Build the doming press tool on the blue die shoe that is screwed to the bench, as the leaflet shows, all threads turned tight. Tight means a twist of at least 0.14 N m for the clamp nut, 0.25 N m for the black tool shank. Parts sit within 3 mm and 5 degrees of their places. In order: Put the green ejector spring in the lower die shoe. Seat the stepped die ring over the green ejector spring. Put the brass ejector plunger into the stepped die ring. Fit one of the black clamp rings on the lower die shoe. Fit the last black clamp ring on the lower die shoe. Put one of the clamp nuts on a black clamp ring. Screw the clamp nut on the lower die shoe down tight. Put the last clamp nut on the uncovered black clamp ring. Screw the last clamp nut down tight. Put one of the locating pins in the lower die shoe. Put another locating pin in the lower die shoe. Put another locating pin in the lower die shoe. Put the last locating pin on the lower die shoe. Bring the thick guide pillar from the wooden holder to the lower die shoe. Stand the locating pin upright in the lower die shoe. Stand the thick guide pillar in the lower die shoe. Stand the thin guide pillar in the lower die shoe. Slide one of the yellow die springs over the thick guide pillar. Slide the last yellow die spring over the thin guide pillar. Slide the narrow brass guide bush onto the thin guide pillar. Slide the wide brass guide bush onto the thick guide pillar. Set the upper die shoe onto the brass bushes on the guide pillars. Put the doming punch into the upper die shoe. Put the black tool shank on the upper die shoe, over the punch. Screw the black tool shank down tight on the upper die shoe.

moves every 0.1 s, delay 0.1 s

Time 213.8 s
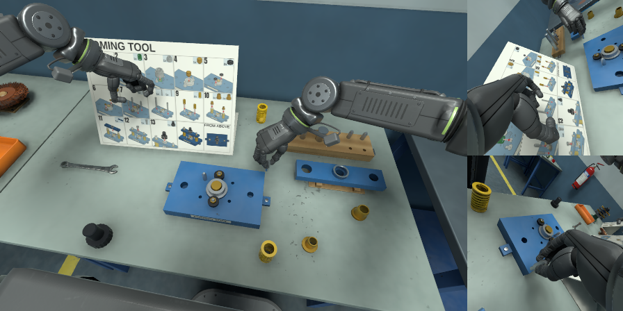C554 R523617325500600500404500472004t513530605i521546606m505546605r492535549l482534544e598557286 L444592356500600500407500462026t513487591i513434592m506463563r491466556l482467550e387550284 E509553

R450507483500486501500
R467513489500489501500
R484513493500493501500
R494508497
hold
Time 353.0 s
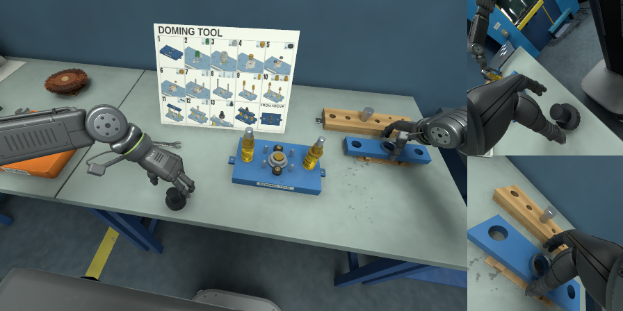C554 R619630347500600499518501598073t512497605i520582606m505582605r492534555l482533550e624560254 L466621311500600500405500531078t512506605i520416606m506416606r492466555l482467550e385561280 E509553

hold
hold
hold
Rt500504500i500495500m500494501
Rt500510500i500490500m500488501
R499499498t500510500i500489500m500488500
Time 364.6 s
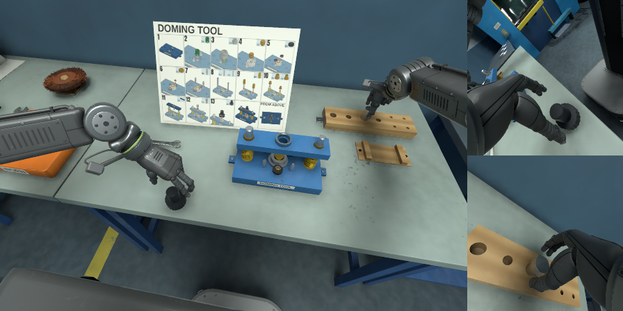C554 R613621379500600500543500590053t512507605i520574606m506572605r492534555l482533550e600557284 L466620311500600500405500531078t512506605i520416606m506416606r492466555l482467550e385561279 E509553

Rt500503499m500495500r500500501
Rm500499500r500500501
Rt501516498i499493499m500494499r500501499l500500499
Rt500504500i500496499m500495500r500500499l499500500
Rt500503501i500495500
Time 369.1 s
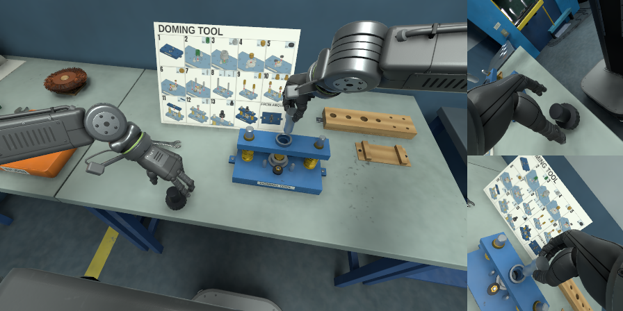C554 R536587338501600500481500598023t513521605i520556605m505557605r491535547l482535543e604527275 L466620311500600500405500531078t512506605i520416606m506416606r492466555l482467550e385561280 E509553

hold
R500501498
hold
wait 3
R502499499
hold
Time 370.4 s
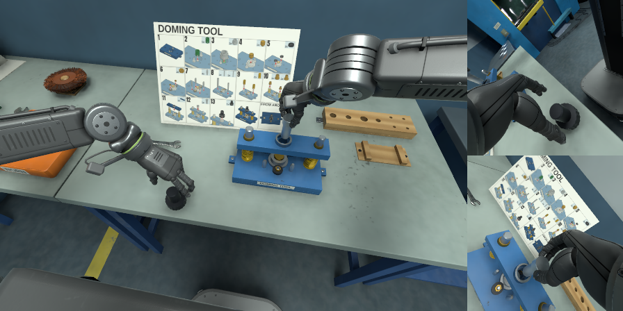C554 R535590338500600500479500598023t512521604i520556605m505557605r491536547l482535542e604530276 L466620311500600500405500531078t512506605i520416606m506416606r492466555l482467550e385561280 E509553

R500502497
R500503498
R500504499
R500506499
R501509499
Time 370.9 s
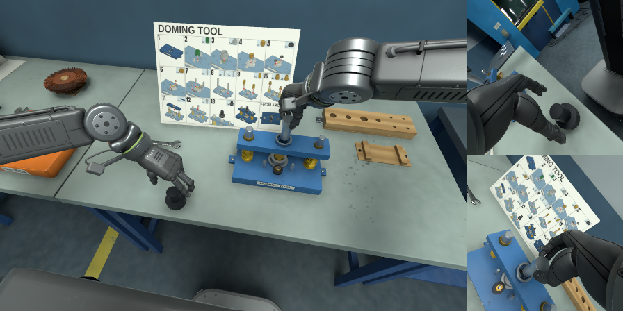C554 R535591337500600500479500598023t512521604i520556605m505557605r491536547l482535542e604530276 L466620311500600500405500531078t512506605i520416606m506416606r492466555l482467550e385561280 E509553

R501514499
R501521499e498509505
R501527498e498512506
R501527499e498513506
R501524498e497512506
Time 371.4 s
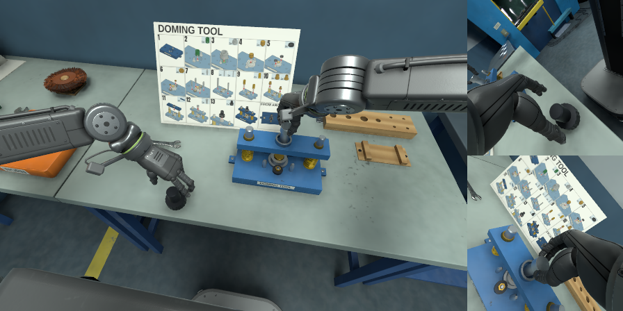C554 R535598337500600500479500598023t512521604i520556605m505557605r491536547l482535542e604533278 L466620311500600500405500531078t512506605i520416606m506416606r492466555l482467550e385561280 E509553

R500515499e499509504
R500508498
hold
hold
R501499499
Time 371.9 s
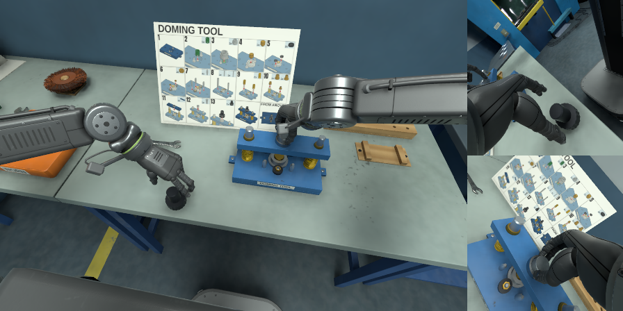C554 R535605337500600500479500598023t512521604i520556605m505557605r491536547l482535542e603537279 L466620311500600500405500531078t512506605i520416606m506416606r492466555l482467550e385561280 E509553

hold
L500505499
L500514498
Rt502518495m500492498 L500524498
L500530498
L500532498
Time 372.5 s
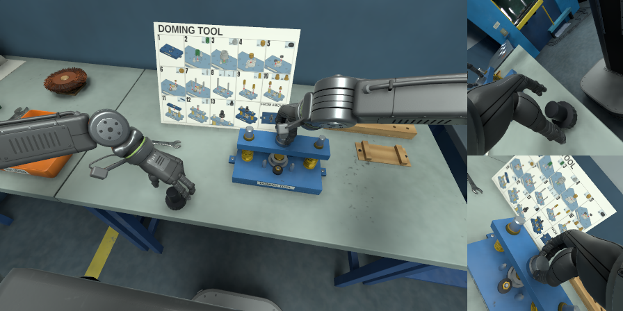C554 R535605337500600500479500598023t512521604i520556605m505557605r491536547l482535542e603537279 L465625311500600500405500531078t512506605i520416606m506416606r492466555l482467550e385562280 E509553

L500530498500500500500
L500523499
hold
hold
hold
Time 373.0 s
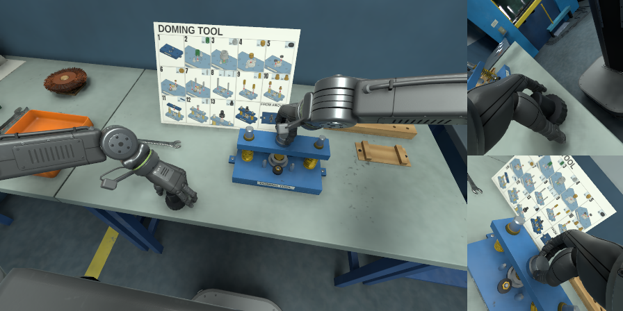C554 R535605337500600500479500598023t512521605i520556605m505557605r491536547l482535542e603537279 L465635311500600500405500531078t512506605i520416606m506416606r492466555l482467550e387566282 E509553

hold
Rt501514496i499494498m500494498 Lt500498500m500502500
Rt500505499i500498499m500498499 Lt500492500i500505500m500508500
Rt500499500i500501500m500501500 Lt500489500i500509500m500511500
Rt500499500i500501500m500501500 Lt500490500i500508499m500511500
Rt500499500i500502500m500502500 Lt500490500i500508499m500512500
Rt500498500i500503500m500503500 Lt500489500i500509500m500511500
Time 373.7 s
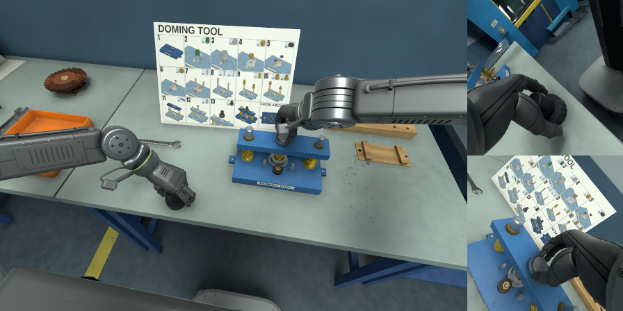C554 R535605337500600500479500598026t512519605i520557605m505558605r491536547l482535542e603537279 L465635311500600500405500531057t513495605i519424606m506426606r492466555l482467550e387566282 E509553

Rt500495500i500506500m500506500r500499501l500500501 Lt500491500i501511500m500506500
Rt500494500i500506500m500507500l500499503 Lt500497500i500501500m500502499
Rt500496500i500505500m500505500r500499505l500498505 Lt501486498i499503499m499508497r500500498l500500498
Rm500502500r500499504l500500503 Lt502475495i499508499m499512496
Rl500500502 Lt502473495i499510499m500513497r500500497l501500498
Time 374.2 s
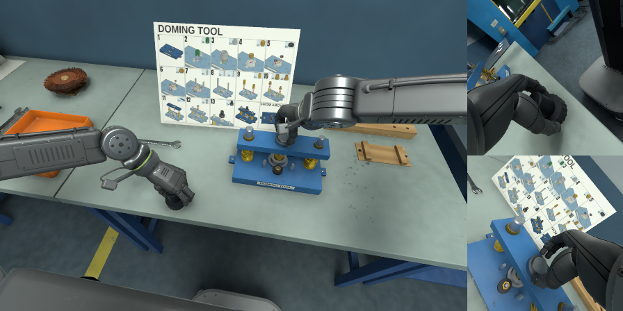C554 R535605337500600500479500598039t512513605i520564605m505565605r491535549l482533545e603537279 L465635311500600500405500531046t513491605i520431605m505433605r492466555l482467549e387566282 E509553

Rr500498503l501500501 Lt502472493i499514498m500516496l501499498
R501497499r500499503 Lr500500498
R501488498r500500502l500500501 Lr500500498l500500498
R502477498500498500500r500500501l500500501 Lm500516496r500500498l500500498
R509463497500493500500r500500501l500500501
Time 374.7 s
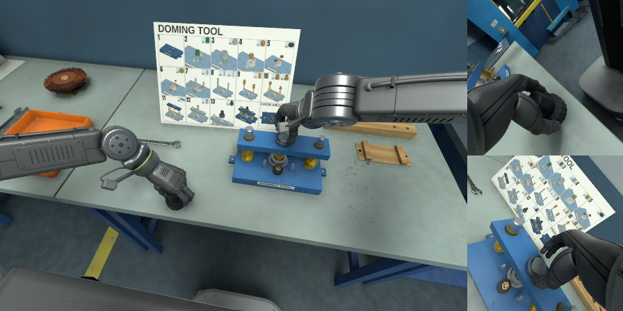C554 R535603337500600500479500598040t512513605i520565605m505566605r492533554l482533548e603536279 L465635311500600500405500531044t513490604i519432605m505433605r492466551l483466546e387566281 E509553

R519456496500487500500l500500501 Lr499500498l500500498
R537465494500484500500r500501501e530489465
R552482491500482500500e537502458 L501497498
R563500490500483500500l501500501e540514455 L501488499500498500500t501472494r500499499l500499499
R567512489500484500500e538521454 L504477500500495500500
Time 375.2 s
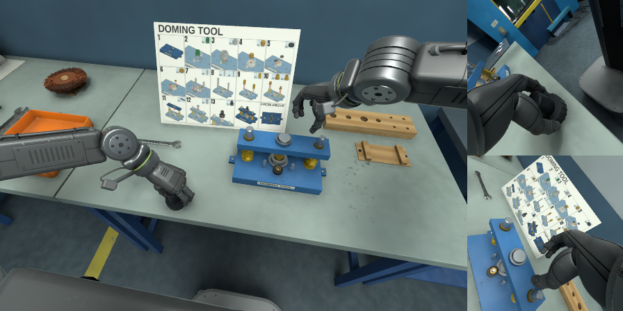C554 R547591335500600500462500592040t512513605i520565605m505566605r492534555l482533549e612531269 L465635311500600500405500531044t513490604i520432605m505433605r491466549l482466544e387566282 E509553

R568518489500484500500e533524456 L514463505500489500500
R568521488500485500500e528526458 L526454509500483500500
R568521489500485500500e523525461 L541452515500479500500r500499499
R568521489500485500500 L552456519500477500500e523491534
R568521489500485500500 L560460523501476500500e530491542
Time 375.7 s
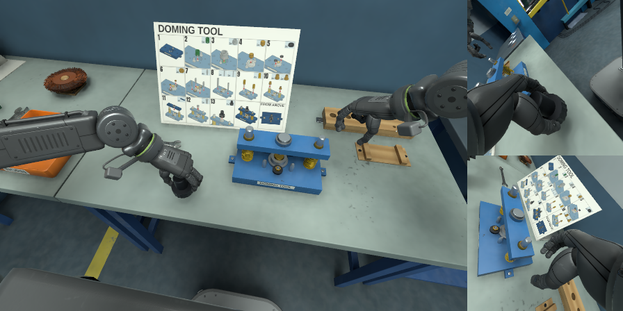C554 R574598331500600500443500582040t512513605i520565605m505566605r492534556l482533550e625541251 L474620314500600500401500512044t513490605i520432605m505434605r492465548l482465543e387563283 E509553

R566520490501485500500 L562462524501476499500
R560518490501486499500 L563463524501476499500
R551515491501488499500 L563463523500476499500
R534510493 L562463523500475499500
L562463523501475499500
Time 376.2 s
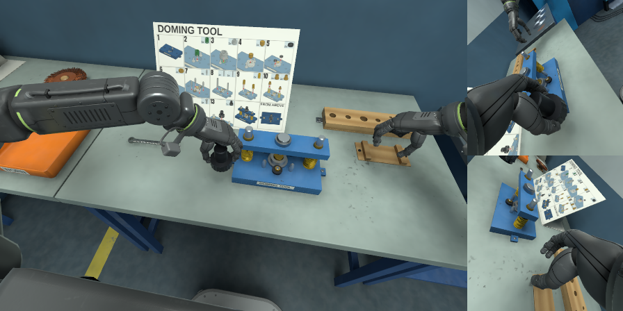C554 R598606327499600500428499570040t512513605i520565605m505566605r492534556l482533550e629549241 L498606323499600500402499480044t512490605i520432605m505434605r492465547l482465543e401559300 E509553

L562462524501475499500e560481536
L562463524501475499500e566480532
L560468523501475500500e565479526
L556477521501475500500e563483520
L546496517501474500500
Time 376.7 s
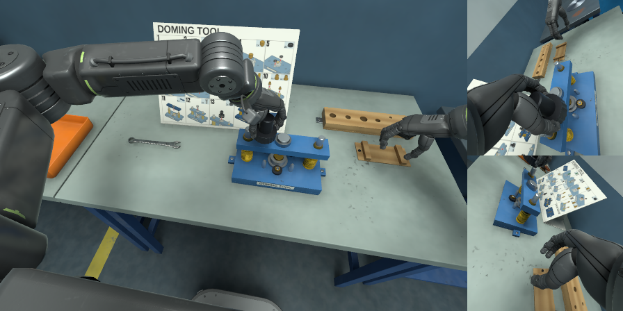C554 R601607326500600500427500569040t512513605i520565605m505566605r492534556l482533550e629550239 L523593333499600499415499448044t512490605i520432605m505434605r492465547l482465543e425552314 E509553

L535513513502475499500
L520527507502479499500
L509532503501485499500
L502524501
hold
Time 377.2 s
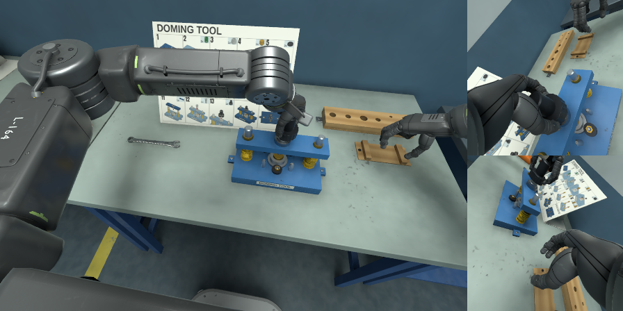C554 R600607326500600500427500569040t512513605i520565605m505566605r492534556l482533550e629550239 L535599337500600500434500425044t512490605i520432605m505434605r492465547l482465543e442553318 E509553

L499504499
hold
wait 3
L498498500
R497498499 L497498500
hold
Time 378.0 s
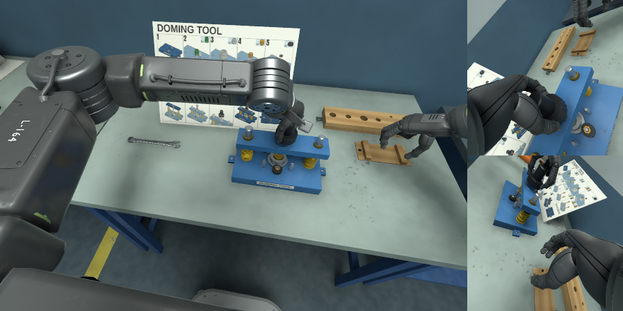C554 R601607326500600500427500569040t512513605i520565605m505566605r492534556l482533550e629550239 L535601337500600500435500424044t512490605i520432605m505434605r492465547l482465543e443555318 E509553

L497498499
hold
hold
hold
L497499499
L496499499
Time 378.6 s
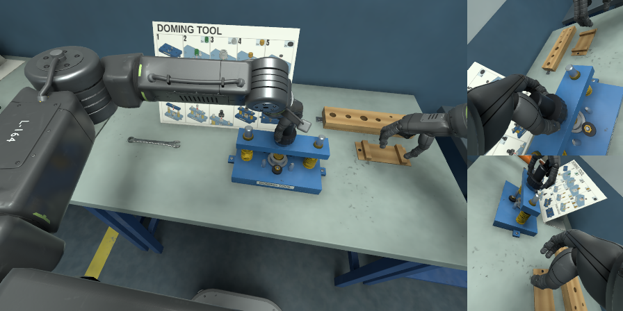C554 R600606326500600500427500569040t512513605i520565605m505566605r492534556l482533550e629550239 L535601337500600500435500424044t512490605i520432605m505434605r492465547l482465543e443555318 E509553

L496501499
L498501498
L499502498
L499502499
hold
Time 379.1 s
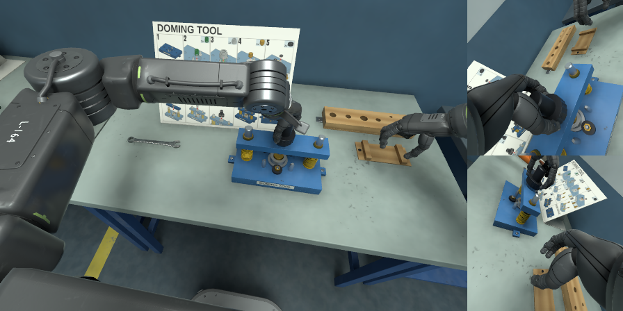C554 R600606326500600500427500569040t512513605i520565605m505566605r492534556l482533550e629550239 L534602337500600500435500424044t512490605i520432605m505434605r492465547l482465543e442556318 E509553

hold
R498499499
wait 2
L499499499500510500500t502474495i499511499m500514496r500499499
L499500499500523500500t502476495
L498500499500538500500t501477496i499510499m500513497e486498498
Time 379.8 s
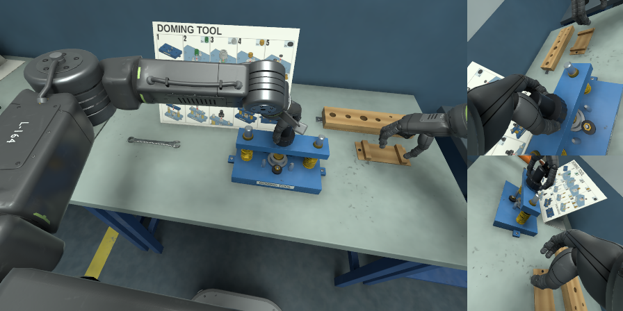C554 R600606326500600500427500569040t512513605i520565605m505566605r492534556l482533550e629550240 L534603337500600500431500427044t513490605i520432605m505434605r492464547l482465543e442556318 E509553

L498500499500549500500t501478496m500512497
L498499499500555500500t500479496i499510499
L498499499500558499500t500480497i499510499
L498499500500559499500i499510499
L498500500499560499500t500481497
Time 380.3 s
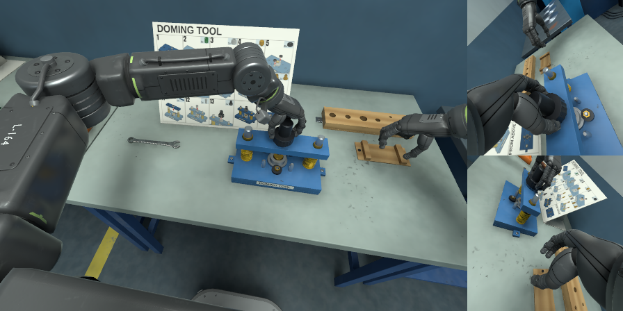C554 R600607326500600500427500569040t512513605i520565605m505566605r492534556l482533550e628550240 L534603337499600500401499487045t513489605i519431605m505433606r492464547l482465543e438557317 E509553

L498500499499560499500
L498500499499557499500e542504502
L498499498499542499500t499482497
hold
L498499499
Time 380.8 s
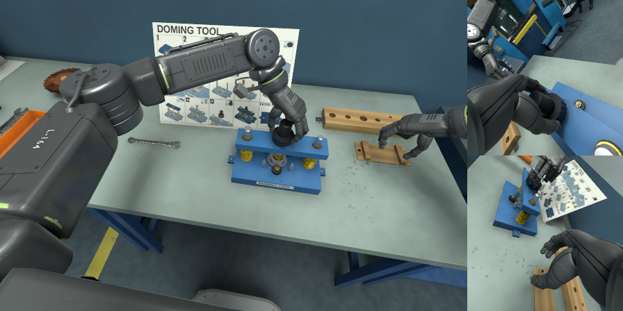C554 R600607326500600500427500569040t512513605i520565605m505566605r492534556l482533550e628550240 L534604337500600500418500557045t513489605i519431605m505433606r492464547l482465543e450562318 E509553

L498499499500503500500
hold
hold
hold
L498500499500496500500t500491499i500505500m500507499e499496501
L498500499500490500500t500499500i500500501m500501500e492491501
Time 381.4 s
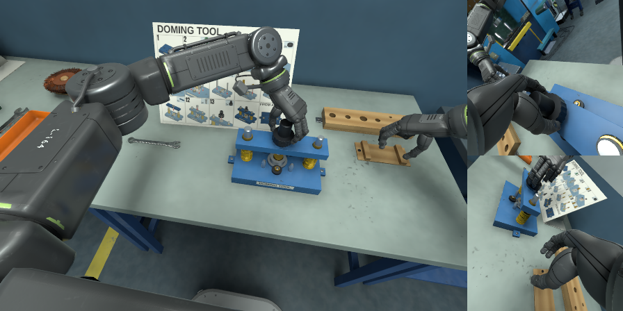C554 R600607326500600500427500569040t512513605i520565605m505566605r492534556l482533550e628550240 L534604337500600500421500561045t513489605i519431605m505433606r492464547l482465543e452561318 E509553

L498500499501470501500t500501500i500499500m500499500
L498500499501450501500t500501500i500498500m500499500
L498500499501436500500t501502500i500498500m500498500
L499499498500431499500t501503500i500498500m500498500
L500498497500431497500t500504500i500496500m500495500r500501503l500500502e487459497
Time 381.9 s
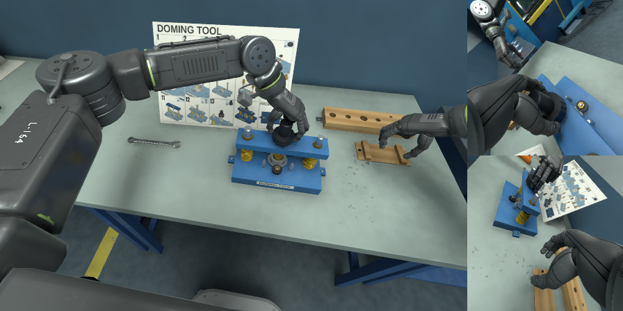C554 R600607326500600500427500569040t512513605i520565605m505566605r492534556l482533550e629550240 L534604338498600501402497522050t512492605i520428606m505430606r492464547l482465543e443556318 E509553

L501498496500432497500t500503500m500496499l500501503e501458497
L501498497501431497500i500499500m500498500r500502505l500501505
L501498498501429498500i500502500r500501503l500501504
L501497500502440498500m500501500
L500497500502461498500r500500502
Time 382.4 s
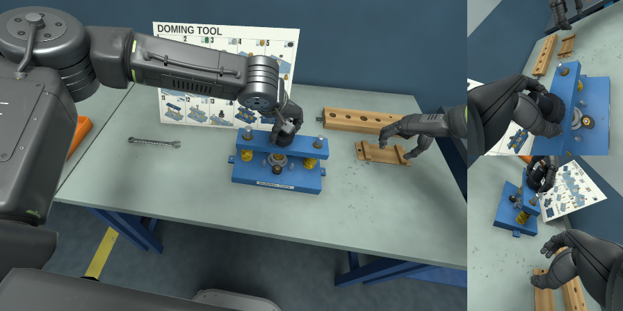C554 R600607326500600500427500569040t512513605i520565605m505566605r492534556l482533550e629550240 L534604337498600499426498433057t513495605i520425606m505425606r492466552l482467548e443542317 E509553

Ll500500501
Lr500500502
L499499499r500500502
Ll501500501
Lt500497500i500501500m500503500
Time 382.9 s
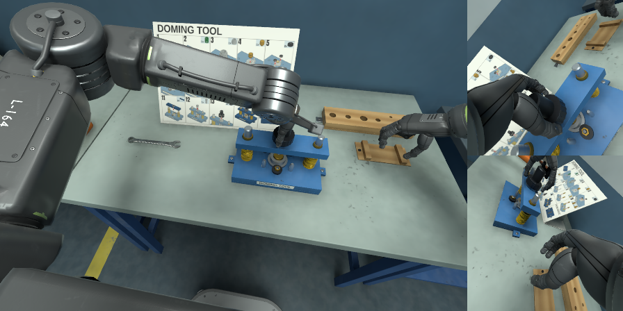C554 R600606326500600500427500569040t512513605i520565605m505566605r492534556l482533550e629550240 L534603337500600500453500412056t513495605i520427606m505426605r492466554l482467549e448542317 E509553

Lt500495500i500503500m500505500
Lm500505500
Lt500501500i500503500m500505500
Li500503500m500505500
Li500503500m500505500
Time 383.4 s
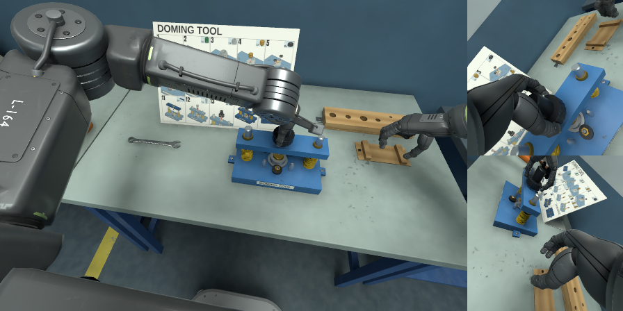C554 R600606326500600500427500569040t512513605i520565605m505566605r492534556l482533550e629550240 L534603337500600500453500412050t513494605i520430606m505432605r492466555l482467550e449542317 E509553

Li500504500m500500499
Li500505500m500499500
Li500505500
Lt500496500i500502499m500502500
Lt500489500i500505499m500506499r500500499l500500499
Lt501482499i499508499m500509498r500500497l500500498
L499499499500505500500t501481499i499510499e498498500
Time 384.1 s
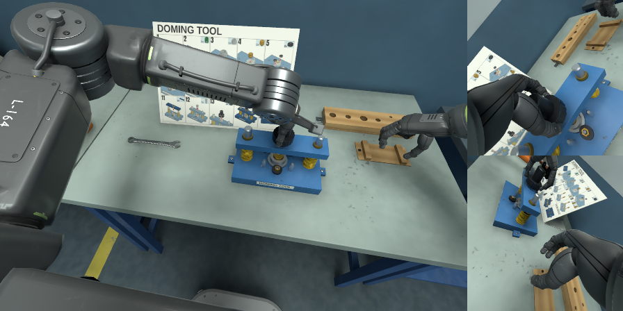C554 R600607326500600500427500569040t512513605i520565605m505566605r492534556l482533550e629550240 L534603337500600500453500412047t513494605i520434605m505434605r492466555l482467550e448542317 E509553

L499499499500526500500t501481498i499511499m500510498l501500498e486498499
L498500499500548500500i499511498r500500498l501500498
L498500499500563500500r500500498
L498500499500567500500r500500498l500500498
L498499500500568499500
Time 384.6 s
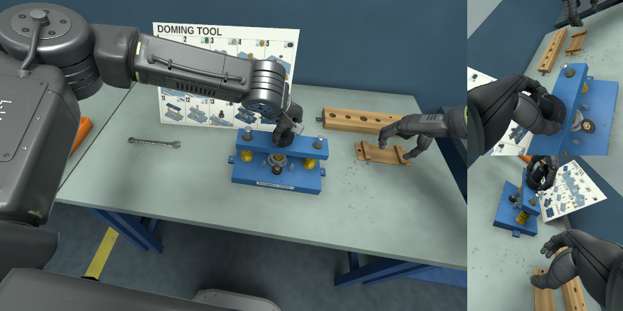C554 R600607326500600500427500569040t512513605i520565605m505566605r492534556l482533550e629550240 L534604337499600499422498437045t514492605i520434605m506434605r492466551l483467547e443542317 E509553

L498499501500568498500t499482497r500500498l500500498
L498499501499570498500
L498499501499572498500
L499499499499559498500t498483498i499512498r500499498l500499499
L499499498498537498500
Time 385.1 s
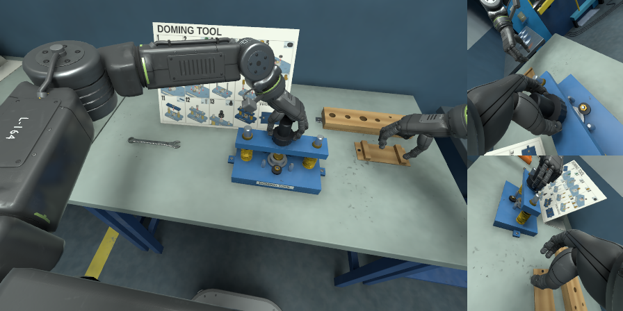C554 R600607326500600500427500569040t512513605i520565605m505566605r492534556l482533550e629550240 L534604338498600501404498527045t514492605i520434605m506434605r492466549l482467544e445555318 E509553

hold
hold
L498499499500502500500t497482498r499499499l500499499
Le502496500
hold
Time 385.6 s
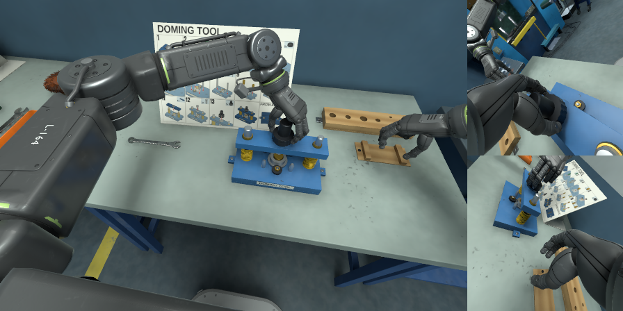C554 R600607326500600500427500569040t512513605i520565605m505566605r492534556l482533550e629550240 L534604337500600500417500556045t514492605i520434605m506434606r492465547l482465543e451559318 E509553

hold
hold
hold
L499499499500496500500t499488499i499507499m500506498
L499499500500490500500t500497500i500502500m500502500
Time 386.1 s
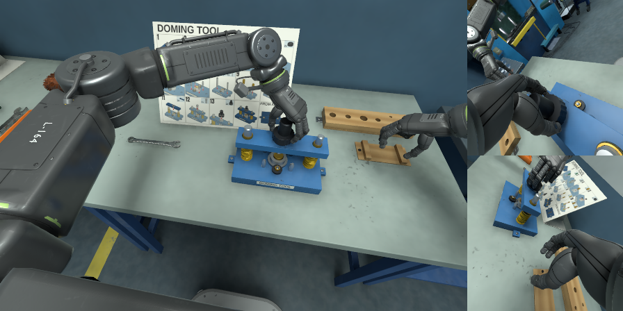C554 R600606326500600500427500569040t512513605i520565605m505566605r492534556l482533550e629550240 L534603337500600500417500556045t513492605i520434605m506434606r491465547l482465543e451557318 E509553

L498499500501471500500t500501500i500499500m500499500
L498500500501452500500t500501500i500498500m500499500
L498499499501439500500t500502500i500498500m500498500e468468497
L498499498500434499500t500503500i499499500m500498500
L499498497500434498500t500504500i499495500m500493500r500500501l500500501
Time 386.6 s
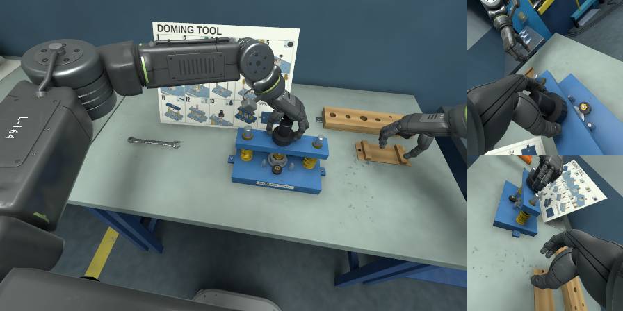C554 R600607326500600500427500569040t512513605i520565605m505566605r492534556l482533550e629550240 L534604338498600501400498507051t513495605i521431605m506431606r491465547l482465543e443553318 E509553

L500499496500435497500t500501500i499495500m499495500r500501505l501503503e504468497
L501498497501434498500t500499500i500497500r500501504l500501503e515480499
L501498498501431498500l501502503
L500498500502428499500r500500502l500500504e540493501
L500498499502427499500t500499500e554484497
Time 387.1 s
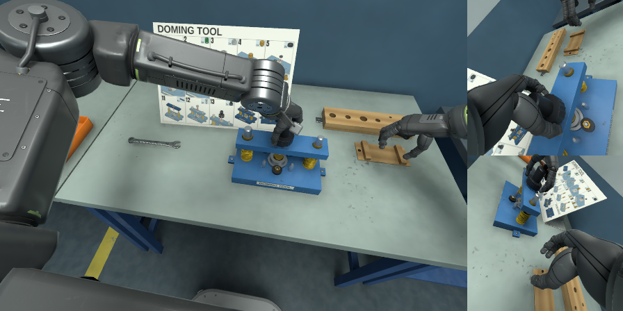C554 R600607326500600500427500569040t512513605i520565605m505566605r492534556l482533550e629550240 L534604337499600498434498425057t513496605i520426605m505426606r491466551l482467546e444541317 E509553

L500498499503441500500r500500502e551479494
L500498499503463500500r500500502l500500501
Lr500500503
L499499498501494501500
L499499498500498501500r500501502l501500501
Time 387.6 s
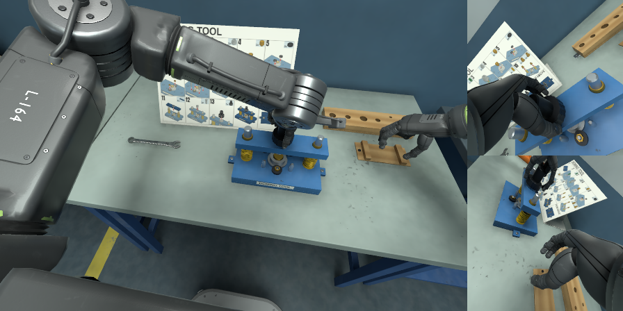C554 R600607326500600500427500569040t512513605i520565605m505566605r492534556l482533550e629550240 L534604338501600500490500400056t513495605i520426605m505426606r491465555l482467549e459535315 E509553

Lr500501502
hold
Lt500497500i500503500m500504500r501500500
Lt500495500i500505500m500505500r500500499e503495498
Lm500505500
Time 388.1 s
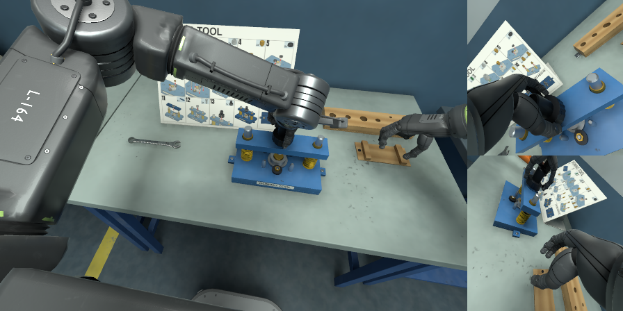C554 R600607326500600500427500569040t512513605i520565605m505566605r492534556l482533550e629550240 L535604337500600500492500400053t513494605i520428605m505428606r492466557l482467550e460535315 E509553

Lt500501500i500505500m500505500
Lt500501500i500505500m500506500
Li500505500m500501500
Lt500499500i500501500m500502499
Lt500491500i499503500m500505499r500500499l500500499
Lt501484499i499507499m500508498r500500497l500500498
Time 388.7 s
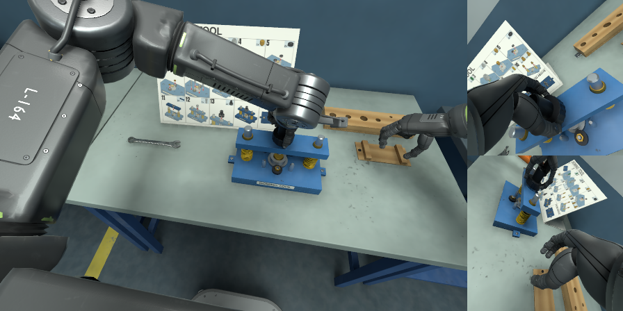C554 R600606326500600500427500569040t512513605i520565605m505566605r492534556l482533550e629550240 L535603337500600500492500400047t513493605i520433606m505433606r491466556l482467550e461533315 E509553

Lt501481498i499509499m500510498
L499500499500506500500l501500498e498498500
L499500499500526500500t501481497i499510498m500511497r500500497l501500498
L499500499500548500500e465499502
L499500499500565500500l500500498
L498500499500571500500
